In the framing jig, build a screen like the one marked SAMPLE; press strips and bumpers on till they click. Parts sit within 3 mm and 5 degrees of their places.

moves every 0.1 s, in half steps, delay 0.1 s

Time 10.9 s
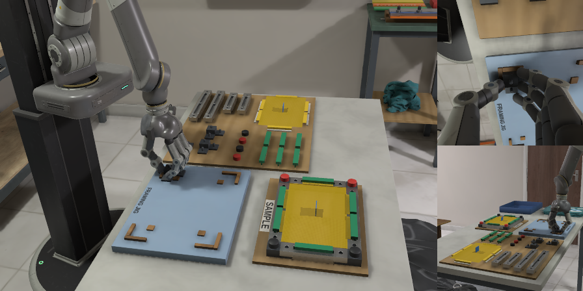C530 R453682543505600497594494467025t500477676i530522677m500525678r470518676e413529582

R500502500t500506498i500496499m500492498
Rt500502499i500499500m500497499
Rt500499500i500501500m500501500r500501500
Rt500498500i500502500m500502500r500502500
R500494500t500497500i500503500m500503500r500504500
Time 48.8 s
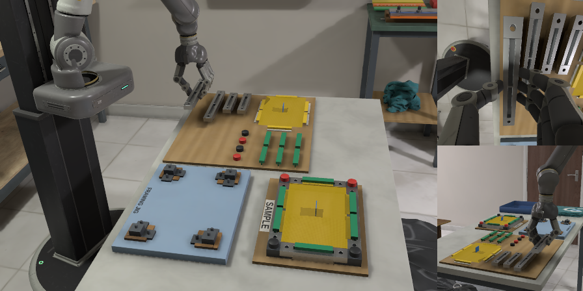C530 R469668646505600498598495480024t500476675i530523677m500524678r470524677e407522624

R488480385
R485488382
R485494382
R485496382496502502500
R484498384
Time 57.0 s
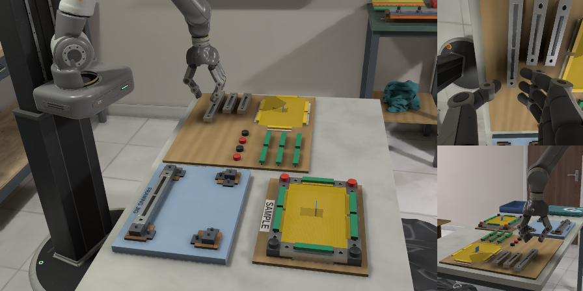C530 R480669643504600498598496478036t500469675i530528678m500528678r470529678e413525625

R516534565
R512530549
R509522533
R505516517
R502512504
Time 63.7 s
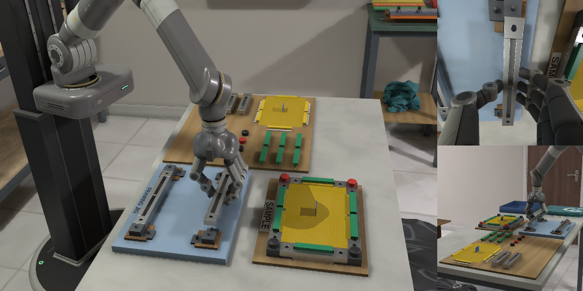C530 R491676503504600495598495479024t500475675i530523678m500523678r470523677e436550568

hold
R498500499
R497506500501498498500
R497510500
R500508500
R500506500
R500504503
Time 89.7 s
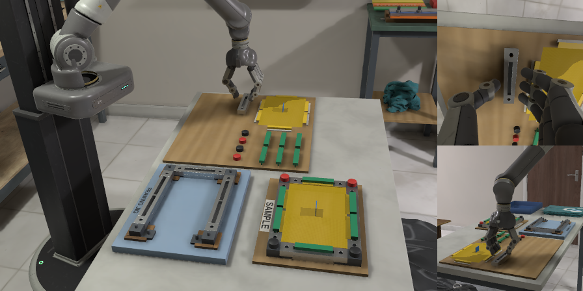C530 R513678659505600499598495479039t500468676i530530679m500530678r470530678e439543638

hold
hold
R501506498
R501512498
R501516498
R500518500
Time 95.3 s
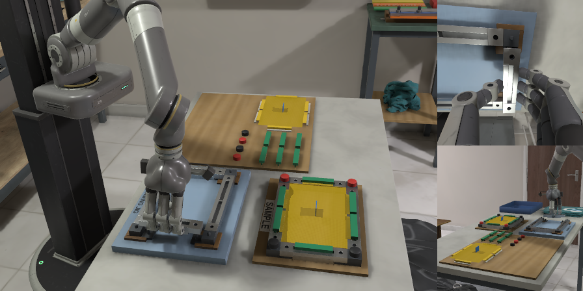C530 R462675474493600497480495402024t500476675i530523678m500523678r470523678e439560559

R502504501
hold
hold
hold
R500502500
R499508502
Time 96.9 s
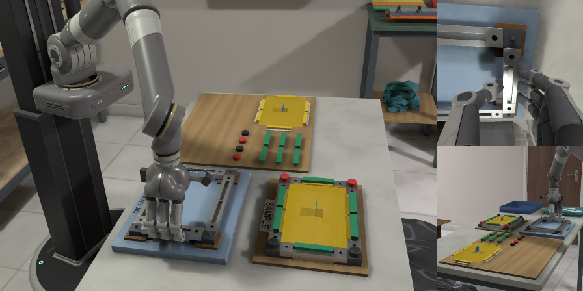C530 R462681475497600495479494402024t500476675i530523678m500523678r470523677e438560559

R500510500500500497500
R500506500
hold
R500502500498500499500
hold
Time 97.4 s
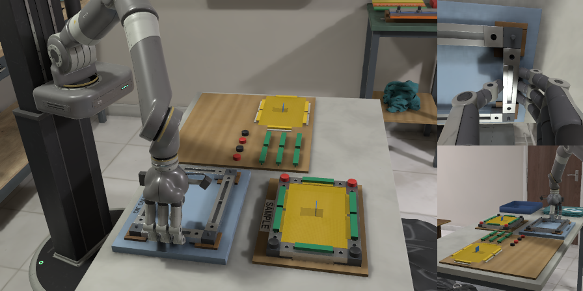C530 R462683475499600495479494402024t500476675i530523678m500523678r470523677e438560558

hold
R500502500t500513496i500492498m500492498r500492498
Rt500504499i500498500m500498500r500498500
Rt500499500i500501500m500501500r500501500
R500500500t500498500i500502500m500502500r500502500
R500492500t500497500i500503500m500503500r500503500
R499482502t500496500i500504500m500504500r500504500
R499470502r500503500
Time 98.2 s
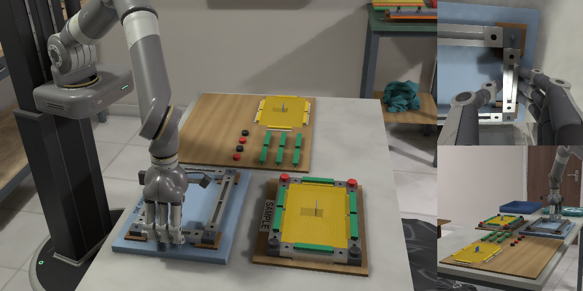C530 R462682475499600494479494403030t500472676i530526678m500526678r470526678e438560558

R500462503t500504500i500495500m500495500r500496500
R507454514500494500500t500505500i500494500m500495500r500495500
R514450527500490500500m500495500
R523452545500486500500t500505500i500495500m500495500r500495500
R530460558499480502500t500502500i500498500m500499500r500499500
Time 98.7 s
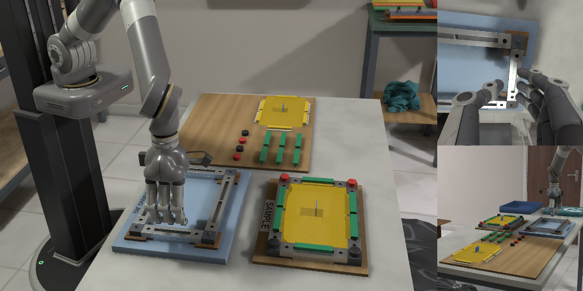C530 R464670479500600494484494402025t500475676i530522678m500523678r470523678e435553563

R537468574499474502500t500508498i500495499m500496499r500496499
R545476591499470502500t500503499i500498499m500498499r500499499
R553486603499468502500t500509497i500494498m500495499r500495499
R555494610499470502500t500500501i500499500m500500501r500501500
R555498612500470500500t500505499i500498500m500498500r500498500
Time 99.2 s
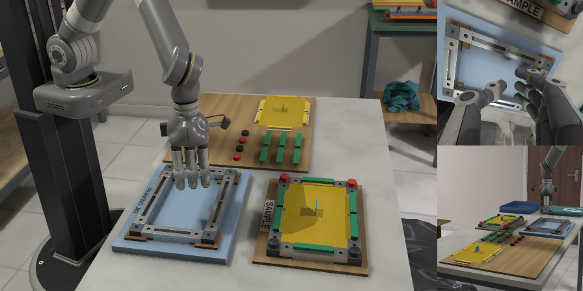C530 R476663503501600492511492401012t500482674i530517677m500518677r470519677e433542578

R555498612500468500500t500495502i500503501m500501501r500501501
R558500612500470500500m500501500r500500501
R558500612500470500500
R557500614498468499500
R555498612498470499500t500499500e502492551
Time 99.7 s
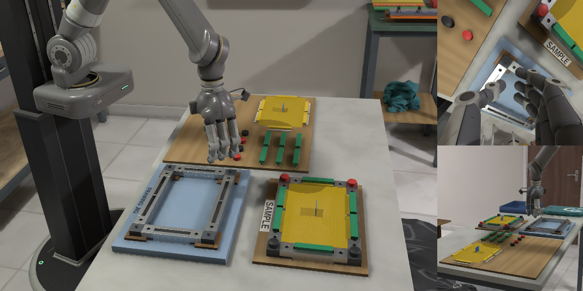C530 R492663534504600491539490408017t500479676i530519678m500519678r470520678e432536593

R555500612498470499500
R557500611500468500500
R557500611500468500500
R557500611498470499500
R557500614498470499500
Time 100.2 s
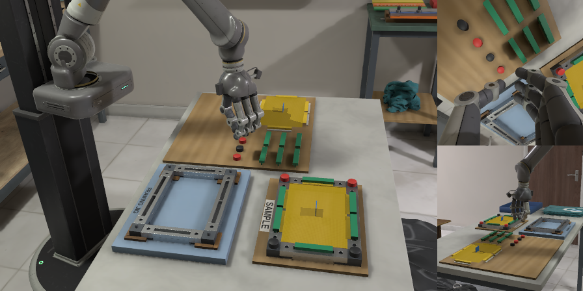C530 R508663566507599491565489425018t500478676i530519678m500519678r470520678e432534606

R557500614500470497500
R557500611500470497500
R555500612500468497500
R557500614500468497500
R557500611500470497500
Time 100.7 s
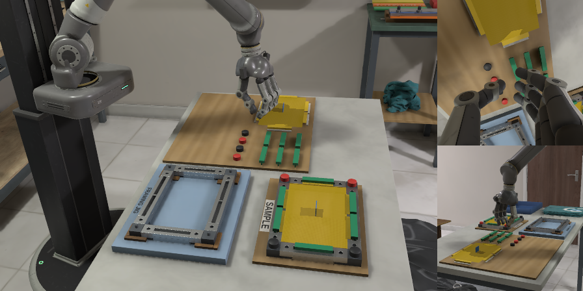C530 R524663598512599493584486447018t500478676i530519678m500519678r470520678e436537616

R557504611498470499500
R557508611500470497500
R552516604501472498500
R546524592501476498500
R540530577500484497500
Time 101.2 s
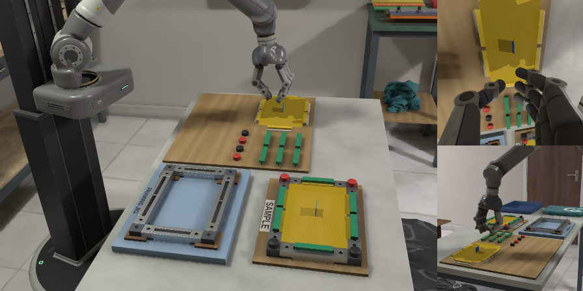C530 R539666628514599496595485472018t500478676i530519678m500519678r470520678e444545625

R534532566500488497500
R523528547
R516524531501498498500
R509516515
R503510505
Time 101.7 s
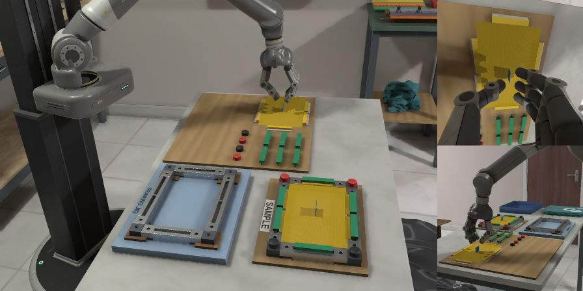C530 R546673642515599496597485480018t500478676i530519678m500519678r470520678e452554632

R500506500
R498504499
hold
hold
hold
R500506500
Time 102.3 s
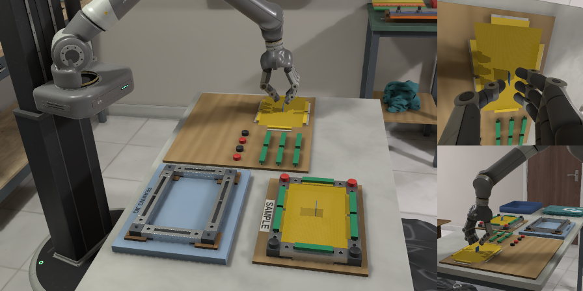C530 R546675642515599497597484480018t500478676i530519678m500519678r470520678e452555632

R500512500
R501518498
R500520497
R498520499
R498520499t500504500i500496500m500496500r500496500
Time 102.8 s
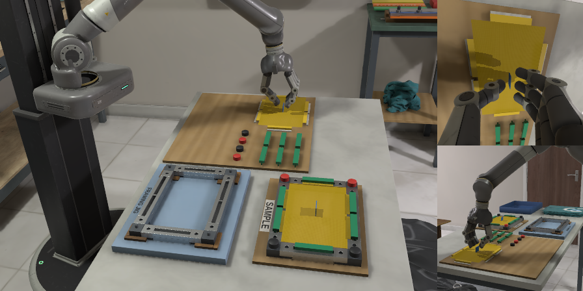C530 R546679642515599497597484480018t500478676i530519678m500519678r470520678e454557632

R500516500r500495500
R500512500t500505500i500495500m500496500r500495500
R500508500t500505500i500495500m500495500r500495500
Rt500504500i500495500r500495500
Rt500504500i500495500m500495500r500495500
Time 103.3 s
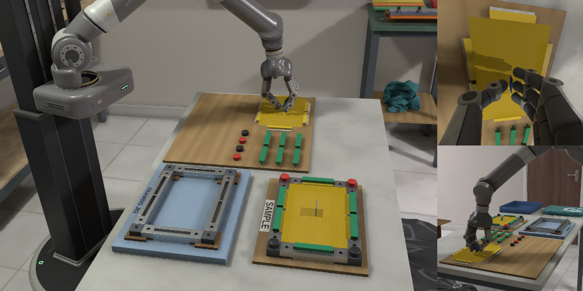C530 R546683642515599497597484480007t500484676i530513678m500514678r470513678e455559633

Rt500504500i500495500m500495500r500495500
Rt500504500i500496500m500495500r500495500
Rt500504500i500497500m500495500
Rt500503499i500499499m500498499r500499499
Rt500509496i500496498m500494497r500496498
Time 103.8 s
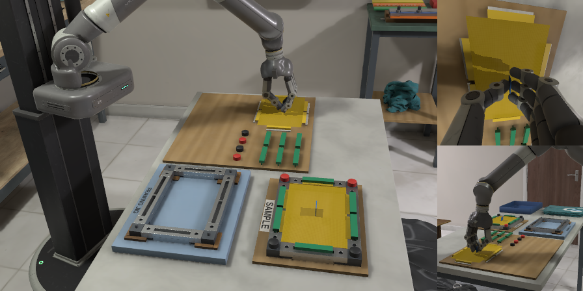C530 R546682642515599497597484480000t500488676i530507678m500510679r470507678e455559633

Rt500516491i500493496m500491495r500493496
R500492500t500516491i500493497m500489495r500493497
R500482500t500515493i500494498m500487495r500494498
R500470500t500513494m500485494
R500462497t500512495
R493454486m500483494
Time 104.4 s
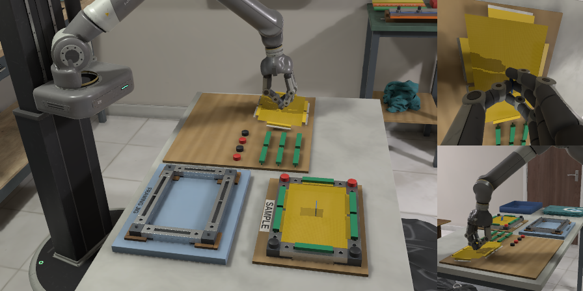C530 R546679642515599497597484479000t500493673i530499674m500512679r470499674e454557632

R483450473i500499500m500483493
R475452459m500482493r500499500
R466460444500500500500
R457470429
R450478415501500498500
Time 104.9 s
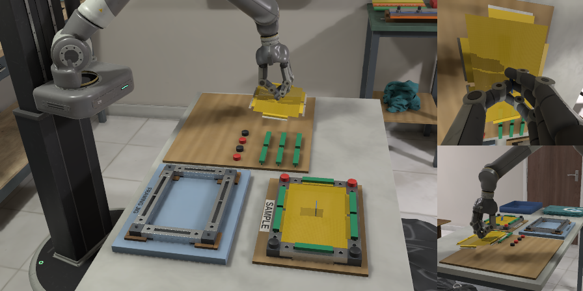C530 R541667633516599497597484480000t500493674i530498674m500512679r470498674e446547627

R445488403
R440494397
R437498394498500499500e461468463
R437498394i500499500m500481492
R437498394
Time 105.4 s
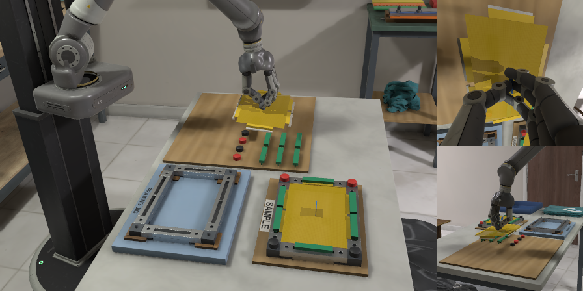C530 R526664606518598497596482480000t500493674i530498674m500512679r470497674e435536615

R438500393
R438500393500500500500
R437500394
R437500394498502499500
R437500394
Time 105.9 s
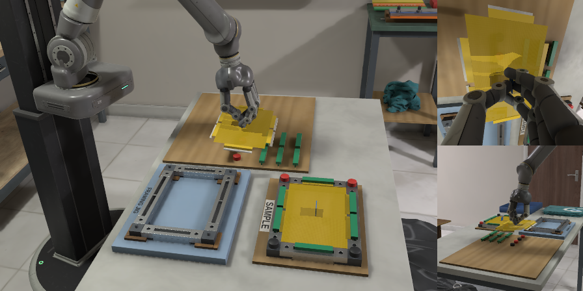C530 R508663577519598497596481480000t500493674i530497674m500512679r470497674e425530602

R438500395
R438500395500500500500
R438500393
R437500394498500499500t500511495m500480491r500499500
R437502394
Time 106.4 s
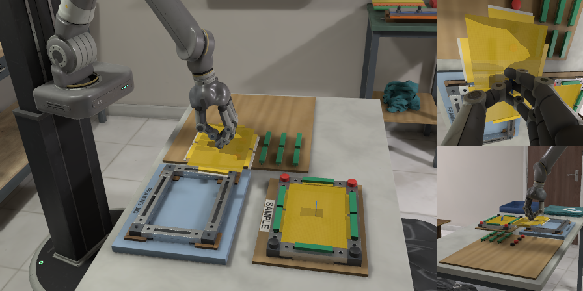C530 R491663547520598497596480479000t500493674i530497674m500512679r470497674e417528590

R438506395
R443512402498500499500
R448516411
R457522426
R464528440
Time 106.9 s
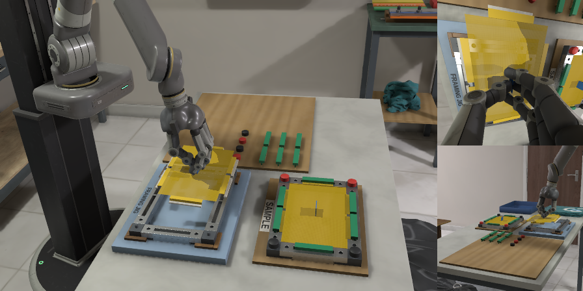C530 R475666519521598496596478480000t500493674i530497674m500512679r470496674e412531576

R473528454
R481522466
R490516484
R498510496
R500506500
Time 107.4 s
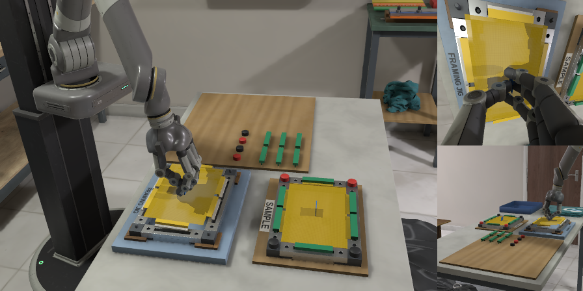C530 R468673508521598496596479480000t500493674i530497674m500512679r470496674e412535567

R499504502t500511495m500479490
R500504500
R502502501
hold
R500500500501500498500
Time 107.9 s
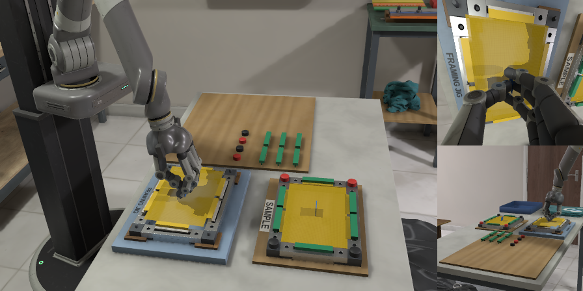C530 R468674508521598495596479480000t500493674i530497674m500512679r470496674e413536567

hold
hold
R499498502
R499496502498500496500
R497494500498500493500
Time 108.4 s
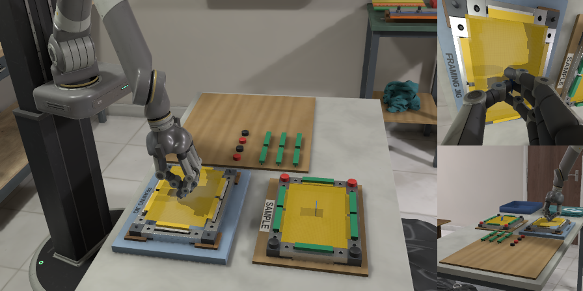C530 R468674508522598496595478480000t500493674i530497674m500512679r470496674e412536567

R497498500
R500504500
R503508500
R501508498
R500510500t500510496m500478490
